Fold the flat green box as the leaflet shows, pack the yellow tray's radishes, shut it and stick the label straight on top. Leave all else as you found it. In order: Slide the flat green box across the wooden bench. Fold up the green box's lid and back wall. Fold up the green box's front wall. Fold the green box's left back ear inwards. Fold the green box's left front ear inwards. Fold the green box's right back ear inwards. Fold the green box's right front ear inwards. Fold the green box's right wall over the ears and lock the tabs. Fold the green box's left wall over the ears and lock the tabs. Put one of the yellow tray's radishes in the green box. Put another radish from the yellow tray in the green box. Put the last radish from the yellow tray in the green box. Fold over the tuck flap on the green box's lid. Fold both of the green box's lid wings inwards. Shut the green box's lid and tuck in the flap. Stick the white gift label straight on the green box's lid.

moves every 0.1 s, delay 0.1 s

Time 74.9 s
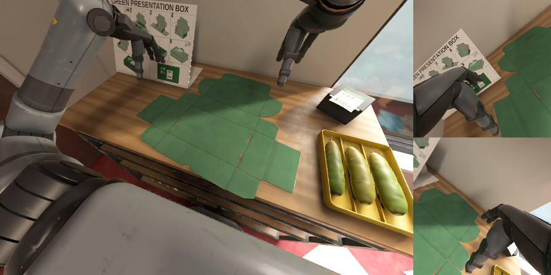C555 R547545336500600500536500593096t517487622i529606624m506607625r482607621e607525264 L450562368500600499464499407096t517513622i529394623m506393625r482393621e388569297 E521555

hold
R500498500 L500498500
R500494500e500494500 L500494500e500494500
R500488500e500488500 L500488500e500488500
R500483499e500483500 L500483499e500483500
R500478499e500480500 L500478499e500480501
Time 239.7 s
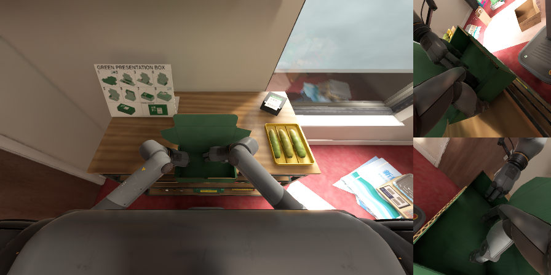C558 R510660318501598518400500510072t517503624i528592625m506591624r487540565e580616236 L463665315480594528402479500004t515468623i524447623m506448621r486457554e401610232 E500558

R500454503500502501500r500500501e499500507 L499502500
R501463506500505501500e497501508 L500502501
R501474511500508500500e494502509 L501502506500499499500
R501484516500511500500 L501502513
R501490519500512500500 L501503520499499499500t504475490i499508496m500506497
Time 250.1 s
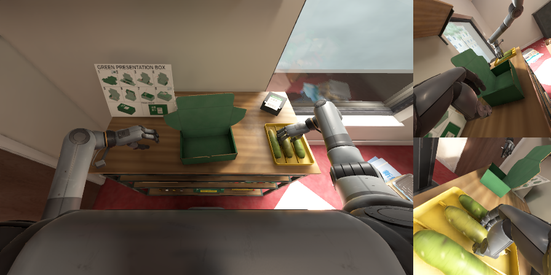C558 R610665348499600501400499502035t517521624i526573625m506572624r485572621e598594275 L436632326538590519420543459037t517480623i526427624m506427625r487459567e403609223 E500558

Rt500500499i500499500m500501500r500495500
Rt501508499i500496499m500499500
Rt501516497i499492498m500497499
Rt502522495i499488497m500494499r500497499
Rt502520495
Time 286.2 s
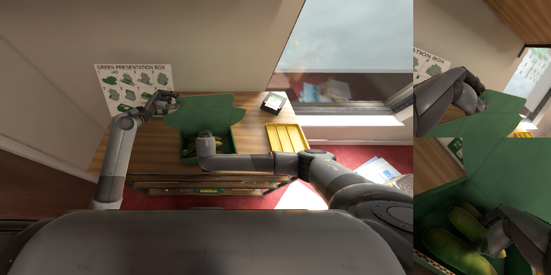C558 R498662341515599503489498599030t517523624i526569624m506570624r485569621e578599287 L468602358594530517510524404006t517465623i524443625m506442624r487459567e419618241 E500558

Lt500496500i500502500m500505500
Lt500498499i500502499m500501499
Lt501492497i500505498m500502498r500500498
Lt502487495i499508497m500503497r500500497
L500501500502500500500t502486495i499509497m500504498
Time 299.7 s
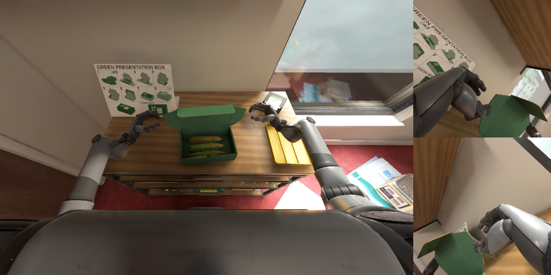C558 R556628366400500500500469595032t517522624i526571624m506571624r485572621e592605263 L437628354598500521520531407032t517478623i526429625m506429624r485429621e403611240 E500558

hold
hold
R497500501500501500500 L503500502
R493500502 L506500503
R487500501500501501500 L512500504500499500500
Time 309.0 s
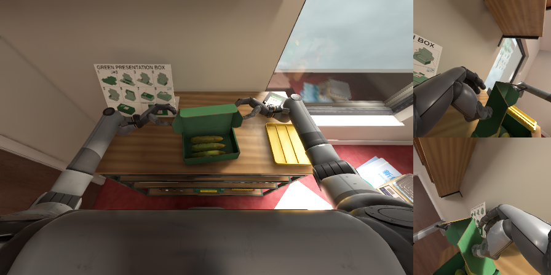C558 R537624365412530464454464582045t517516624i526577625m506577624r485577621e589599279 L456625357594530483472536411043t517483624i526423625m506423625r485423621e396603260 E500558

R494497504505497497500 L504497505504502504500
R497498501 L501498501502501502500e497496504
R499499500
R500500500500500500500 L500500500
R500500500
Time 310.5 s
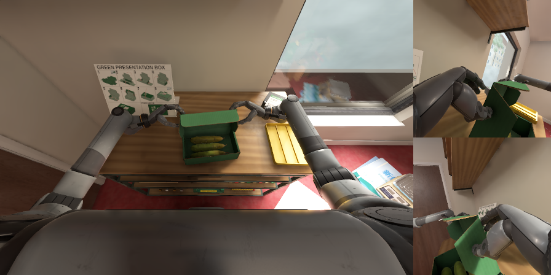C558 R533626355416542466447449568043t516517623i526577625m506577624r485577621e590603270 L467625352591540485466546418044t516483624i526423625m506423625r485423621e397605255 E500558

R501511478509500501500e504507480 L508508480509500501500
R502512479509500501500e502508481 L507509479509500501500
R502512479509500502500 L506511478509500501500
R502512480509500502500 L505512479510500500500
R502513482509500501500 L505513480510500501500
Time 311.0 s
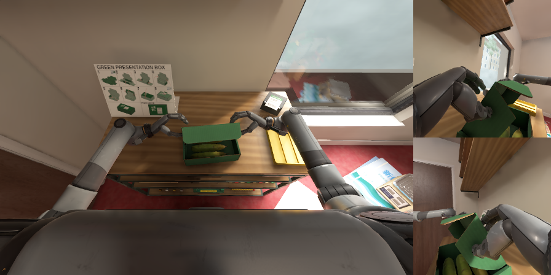C558 R533632344415545474449436558045t517516623i526578625m506577624r485577621e591607259 L470630341589544492465558427043t516483624i526423625m506423625r485423621e400609244 E500558

R502513484508500501500i500498499 L504513480509500501500e506504483
R503512486507500502500 L503513481508500501500
R505512488505502503500 L503513484508500500500t501501500
R508511491504504505500i500496500 L502512486508500499500
R508509494503504506500t500501500i500498500r500499500 L499511488506499498500
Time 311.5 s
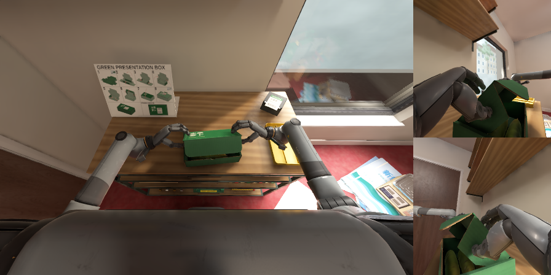C558 R535639337412544482453427550046t517516623i526579624m506577624r485577621e589610253 L472637332589546500465569437043t516483624i526423625m506423625r485423621e404611236 E500558

R507506496501503505500t500506500i500497500m500498500r500496500 L496510490505497496500
R504504497t500507500i500496500 L495508492504496495500t501500500
R502502499500500501500 L495506494503497496500t501500500
Rt501505499i500496499m500497499r500499500 L497504497502498498500
Rt501505499i500496499m500496499 Li500502500m500500499
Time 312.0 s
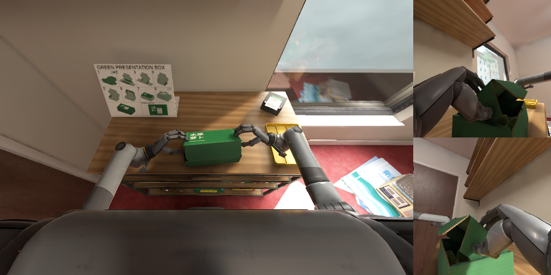C558 R537641336409539486459423550039t517521624i526577625m506577625r485574621e588611252 L469641328591540509472576442045t517484624i526422625m506423625r485423621e409614231 E500558

Rt500503500i500497500m500497500 Lt499500500
Rt500501500 L499500500i500503500m500501499
Rt500499500
Rt500498500i500499500 L500499499498500500500t500506500i500496500m500494500r499494500
L500497498496500500500t500511500i501489500m500487500r499488500
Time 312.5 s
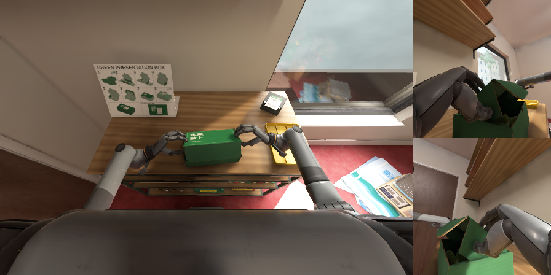C558 R537641336409539486459424550036t517523623i526575625m506575625r485573621e588611252 L469642328591539509473576441045t517484624i526422625m506422624r485422621e409614230 E500558

Rt500498500i500501500m500499500 L501494496493501501500t500512500i501485499r499488500
L501490494489502501500i501491500
L501487493486502502500i500497500
L501486493485502502500i500501500e475483497
L502485492484502502500
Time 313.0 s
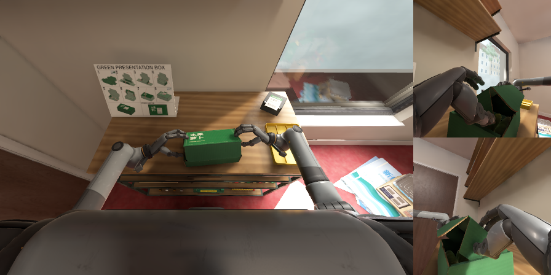C558 R537641336409539486459424550038t517521623i526576625m506575625r485573621e588611252 L470636324590543497469561427071t517497624i528409625m506410624r484410621e400608228 E500558

L502485492484502502500
L504487492485500502500
L506490493487497502500
L510494494490493501500
L514498496494489501500
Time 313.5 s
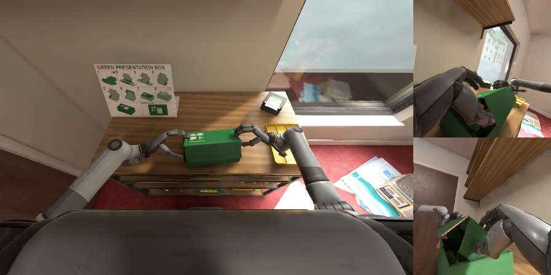C558 R537641336409539486459424550039t517521623i526576625m506575625r485573621e588611252 L472631321589544488469541414070t516497624i528410625m506410624r484410621e390600228 E500558

L517501497498485500500
L518502498499483498500
L517502499500484498500e497495496
L515503499500486500500e485487511
L511503498500489500500e478481523
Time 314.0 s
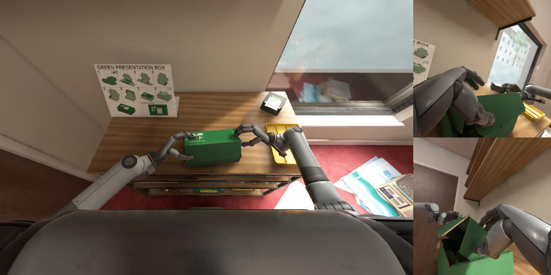C558 R537641336409539486459423550039t517521623i526576625m506575625r485573621e588611252 L482632320589543513495537407071t517497624i528410625m506410624r484410621e386595225 E500558

L506501498500493500500e479479527
L501502499500496502500e486484521
hold
hold
L500500500500500500500
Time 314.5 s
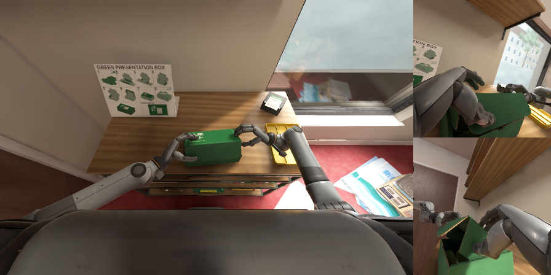C558 R537641336409539486459424550039t517520623i526576625m506575625r485573621e588611252 L483632320587545519502537407071t517497624i528410625m506410624r484410621e380588233 E500558

hold
L500501500500499500500t500494500i499506500m500506500r501506500
L499501500501498501500t500489500i499512500m500511500r501512500
L499501501503497502500t500488500i499512500m500512500r501508500
L499502501505497503500t500489500i499512500m500512500r500498500
L499502501506496503500t500490500i500505500m500510500
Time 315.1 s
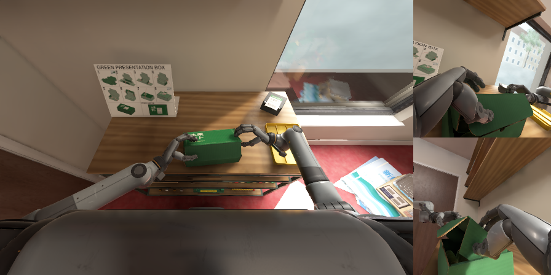C558 R537641336409539485459424550039t517520623i526576625m506575625r485573621e588611252 L483633320586546523504540408049t517487624i526421625m506421624r484416621e381589232 E500558

L498502502506495503500t500491500i500505500m500505500
L499502502506495503500t500501500i500501500m500499500r500501500
L499503502507495504500t500498499i500503499m500500499r500501500
L499504502509496504500t500493498i500505499m500502499r500502500
L500505502511496505500t499488498i499508499m500506499r500502500
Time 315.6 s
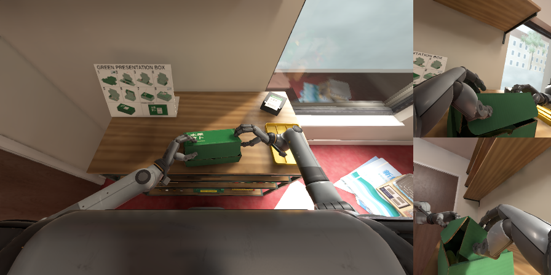C558 R537641336409539486459424550039t517520623i526576625m506575625r485573621e588611252 L482634321580548536508551415038t519482624i526428624m506426624r484413621e385594227 E500558

L500505501512496505500t499490499
L500505501512496505500m500505500r500502500
L500507501511497505500t499492498i500505499m500507499r500502500
Rt500497500m500502499r500504500 L501508500510497505500t499492498i500506499r500502500
Ri500501500m500503500 L501509499509496505500
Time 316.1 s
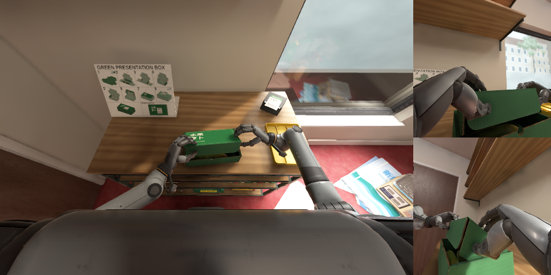C558 R537641336409539486459424550039t517520623i526576625m506574625r485573621e588611252 L482636322573545551507569428026t518475623i525434624m506430624r484416621e388598227 E500558

Rt500496500 L501511497508495505500t500496500i500502500m500503500r500501500
L501512497507495505500t500499500i500500501r500501500
Rt501499501 L501512496506495505500t500501501i500499501m500501500
Rt501500500 L502511497505495504500t499502500
Rt500501500 L501509498504496503500t499503500i500499500
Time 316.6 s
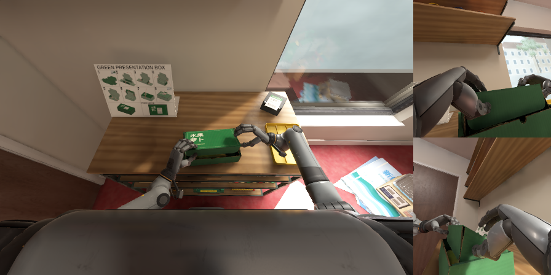C558 R537641336409539486459424550045t517515624i526577625m506577625r485577621e588611252 L483641320564544563506579439025t519475623i525434625m506431625r484417621e393601224 E500558

L501506500502497502500
hold
Lt499502501i500499500m500501500
L500501501500500500500
Lt499501500
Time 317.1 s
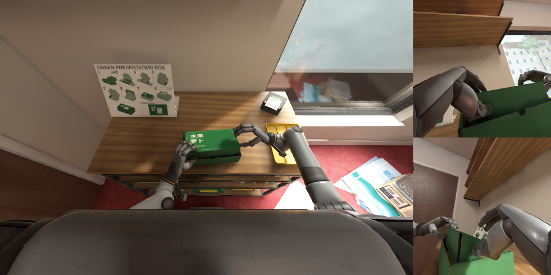C558 R537641336409539486459424550044t517516623i526577625m506577625r485577621e588611252 L483643320561543566506581442029t518478623i525433624m506431625r484417621e394602224 E500558

hold
Rt500501500i500499500m500499500r500499500
R505497500501503499500t500507500i499494500m500495500r501494500 L500501500499500500500m500501500
R511493499501507498500t500511500i499489500r501490500 L501500499497500500500t500500501m500499500
R520488499501511497500t500506500i500495500m500495500r500495500 L502500498494500500500t500501501i500499500r500499500
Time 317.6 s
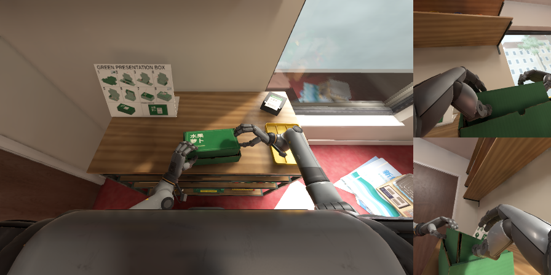C558 R539640336409540489460424550038t517520623i526574625m506574625r485574621e589611248 L483643319561544566506580441031t518479623i525433625m506430625r484417621e394602223 E500558

R527484498502515496500t500503500i500495500m500495500r500495500e515494467 L503500497491500499500t500502500i500498500m500498500r500498500
R529484500502517495500i500499500m500498500 L504499496490500499500t500503500i500497500m500498500r500497500e503498487
R527485503502518495500t501504499i500496499m500499499 L505499495490500499500t500504500i500495500m500497500r500495500
R521490509502518495500t500502500i500499500m500497500 L504500495490500499500t499509500i501488500m500491499r499491500
R515496514502518495500t500504500i500498500m500498500 L503501495490500499500t499513500i502484500m500487499r499486500
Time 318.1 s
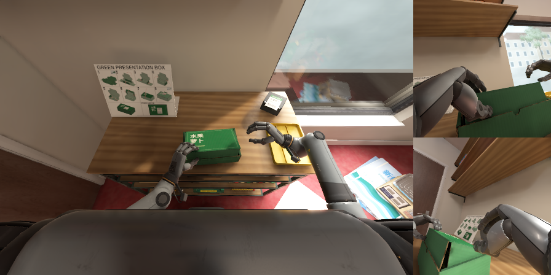C558 R551633337413547513468425558027t517525623i525567624m506569624r486567621e594608234 L484643317561553559507571430038t518482624i526430625m506425625r484414621e396602217 E500558

R511499518502518495500t500498500i500501500m500500501 L503504494489501499500t499513500i501485500m500484498r499488500
R510500520502518495500t500502500i500499500m500499500 L502507492489501499500t499507500m500486498r499494500
R509501521502518495500t500499500i500501500 L501509493490500499500m500496500r500499500
R508501521502518495500e497501493 L500511495493500499500m500503501r500503500
R508501520502518495500 L500512496495500499500i500499500r501505501
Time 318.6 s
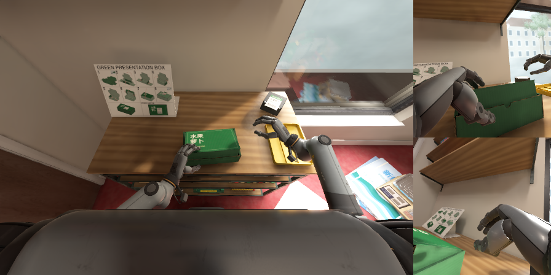C558 R559632349429555544482425564023t517527623i525566624m506567625r486567621e592609227 L486647313563562547508555417070t517496624i527412625m506406624r482398621e395600214 E500558

R508501520502518495500 L500511496r501506501
R508500520502518495500 L500511497498500500500m500501500r501506501
R508500520502518494500 L500511497498500500500m500501500r501507501
R508500521502518494500 L500509497r501507501
R507500521502518495500 L500509497498500500500r501507501
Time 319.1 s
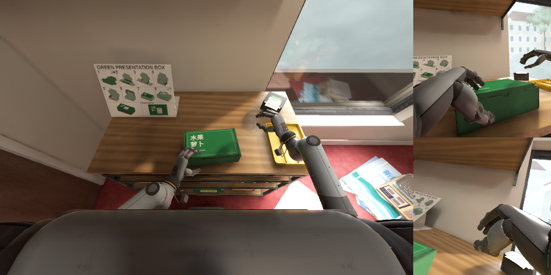C558 R564633359451559564495424565024t517527623i525567624m506567625r486567621e592609226 L486652312563564545508552415068t517496624i527411625m506410625r483399621e396601214 E500558

R506500521502517495500e537474523 L500506498r501507500
R507501521502517495500e535473530 L500503500
R509503521502518494500e519484529 L500500500e503501497
R509503521501518494500e503497525 L500498500r501506501e501499498
R508502522501518494500e492506522 L500491499e493495505
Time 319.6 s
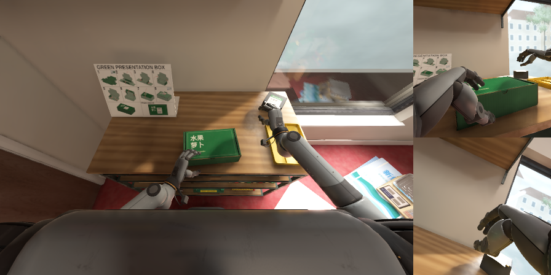C558 R569633372483559579510421561024t517527623i525567624m506567625r486567621e604600240 L486653311563564544508551414068t517496624i527411625m506411625r483402620e397601213 E500558

R507502522502518495500e485512522 L500482500e486491510
R507502522502518495500e481515521 L500481500r500499500e485491510
R508503522501518494500 L500484500e489493508
R512509519501518494500 L500491500r500499500e494496504
R517519516502518495500 L500496500r500501500e498499502
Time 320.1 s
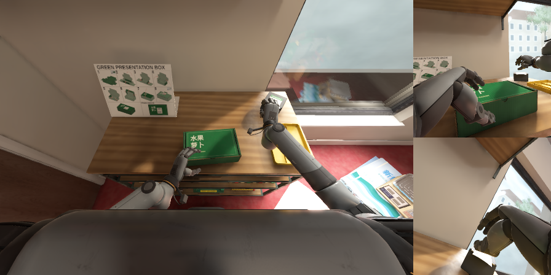C558 R576635385517556581521418553024t517527623i525567624m506567625r486567621e594607252 L486646311563565543508550414068t517496624i527411625m506411625r483406621e391598217 E500558

R522528514502518495500 L500499500r500503500
R524533512502517495500 Lr500504500
R521531510502515495500 Lr500504500
R516524507501511496500
R509513504501507498500
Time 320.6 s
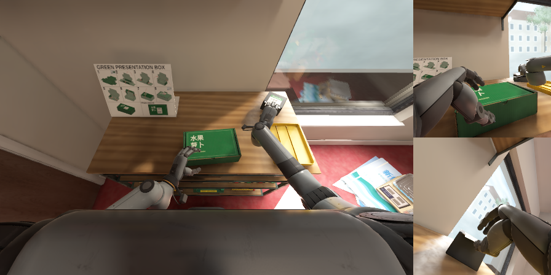C558 R588649391545551573527414543024t517527623i525567624m506567625r486567621e579612264 L486645311563565543508550414068t517496624i527411625m506411625r484410621e391597217 E500558

R504505501
hold
hold
R502500503
R505501507
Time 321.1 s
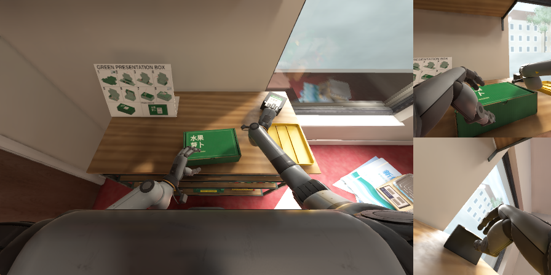C558 R590652392549550572528413541024t517527623i525567624m506567625r486567621e578612267 L486645311563564543508550414068t517495624i527411625m506411625r484411621e391597217 E500558

R508501512
R510502515
R511502517
R510501516
R508500513
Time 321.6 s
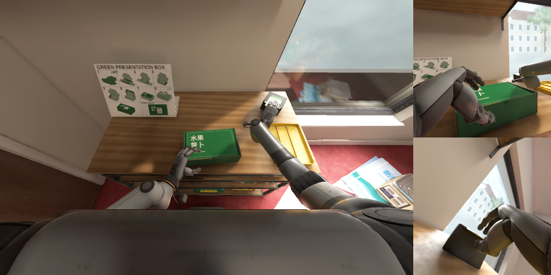C558 R595653398549550572528413541024t517527623i525567624m506567625r486567621e576609273 L486645311563564543508550414068t517495624i527411625m506411625r484411621e391597217 E500558

R506501509
hold
R501500501
hold
hold
Rt500502500i500498500m500497500r500498500 L495495499500504499500i500503500m500503500r500503500
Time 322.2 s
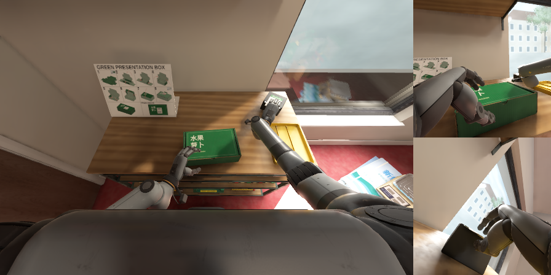C558 R598653402549550571528413541024t517527623i525567624m506567625r486567621e574607279 L486645311563564543508550414068t517495624i527411625m506411625r484411621e391597217 E500558

Rt500504500i500496500m500495500r500495500 L490490498501508498500t500497500i500505500m500505500r500505500
Rm500495500 L484484497502513497500m500505500
Rt500504500i500496500m500495500r500495500 L480480498502516496500i500505500m500505500r500505500
Rt500503500i500496500m500495500r500495500 L477483503502518496500t500497500i500505500m500505500r500505500
Rt500503500i500496500m500495500r500495500 L476489508502519496500t500497500i500505500m500505500r500505500
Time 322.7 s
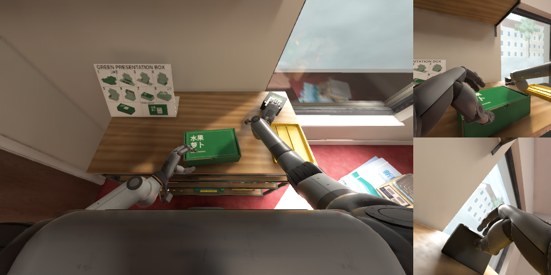C558 R598653402549550571528413541015t517531623i525563624m506561625r486562621e574607279 L480639310572561533495552415060t517493624i527416625m506416625r484416621e385590216 E500558

Rt500503500i500496500m500495500r500495500 L475495513502518497500t500497500i500505500m500505500r500505500e519518495
Rt500504500i500496500m500497500r500495500 L476497516502518496500t500497500i500505500m500505500r500505500
Ri500496500m500500499r500495500 L476497518502519496500t500497500i500505500m500505500r500505500
Rt500504500i500495500r500496500 L476497518502519496500t500496500i500505500m500505500r500505500
Rt500504500i500495500 L477497517501518496500t500496500i500505500m500505500r500505500
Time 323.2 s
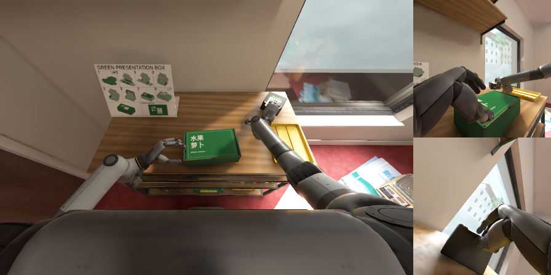C558 R598653402549550572528413541005t517535623i524557625m506557625r487554621e574607279 L467635316584554508471556423048t517489624i526424625m506424625r485424621e392598216 E500558

R501500500t500504500i500500499 L478497516500516498500t500495500i500505500m500505500r500505500
R502497501t500505500i500501499r500499500 L484497514498509502500t500495500i500505500m500505500r500505500
R502494503t500501499i500496499r500498500 L492499512496501507500t500495500i500505500m500505500r500505500
R503490504t501504498i499493499m500499500r500499500 L498501510494495510500t500494500i500505500m500505500r500505500
R505487505t501508497i499491498m500498499r500498500 L500501508493491513500t500494500i500505500m500505500r500505500e479477503
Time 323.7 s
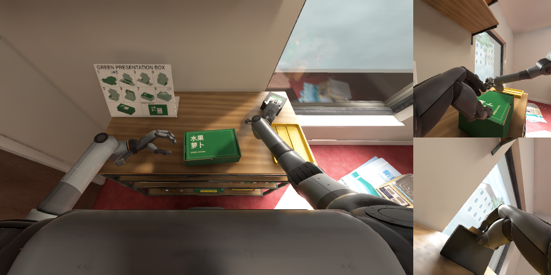C558 R598651403549550571529413541000t517539623i524555625m506557624r487551621e575606278 L457634324582556489455553428033t517482624i525432625m506432625r486432621e387597231 E500558

R506485507t501510497i499494498 L501501508492490514500t500494500i500505500m500505500r500505500e475470506
R507485509t501509497m500498499 L501502509492490514500t500494500i500505500m500505500r500505500
R506485509t501510497 L502502510492489514500t500494500i500505500m500505500r500505500
R505485508 L501502508492489514500t500494500i500505500m500505500r500505500
R505485507t501508497e507494504 L500501507493491512500t500494500i500504500m500504500r500504500
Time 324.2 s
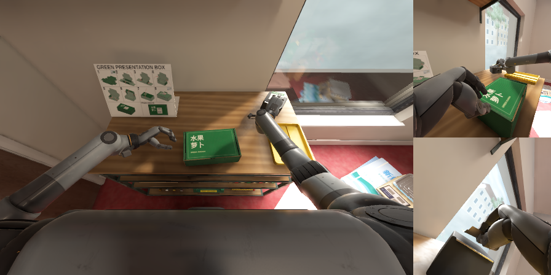C558 R601643407549550571528413541000t517541623i524552624m506556624r487549621e577605279 L457636329567574493459529414016t517473624i525440625m506440625r486440621e374577240 E500558

R505487506e507494503 L501500507494492510500t500494500
R505487507 L502500507494492510500t500494500e505512499
R506484509 L502501508494491512500t500496499i500502500m500501500e513534490
R506482510 L500502510493489513500t500497500i500501500
R507482510 L500502511493489514500t500498500
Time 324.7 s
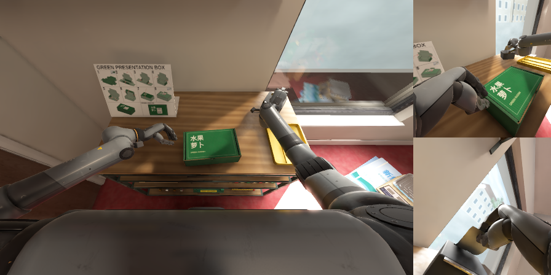C558 R604635411549550572528413541000t517541623i524553624m506556624r487549621e580602282 L457637334551586492468510406004t517465624i524444625m506443625r487443621e376581242 E500558

R507482509499500500500 L500502512492489514500
R506479508 L501502512492489514500
R504479505 L501502511493490514500i500499500
R501482502 L501502510493490514500
R500487500 L501502510492490514500
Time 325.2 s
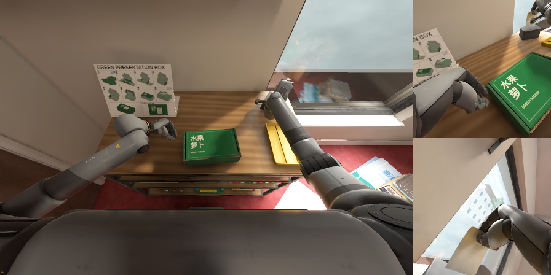C558 R607625415549550571529414541000t517541623i524553624m506556624r487549621e583600282 L457638339529595486488490401003t517463624i524444625m506444625r487443621e383591253 E500558

R500493500 L501503510492490514500
L501503510493491513500
L501502508494493510500
L501501505496495507500
hold
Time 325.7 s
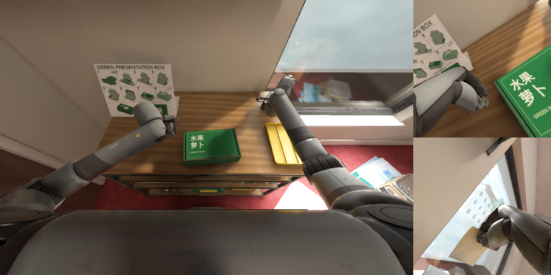C558 R607622415549550571528414541000t517541623i524553624m506556624r487549621e584600282 L457640343512597478506477403003t517463624i524443625m506444625r487443621e389594265 E500558

hold
Rm500497499
hold
R498500498500499500500
R494500492500498500500
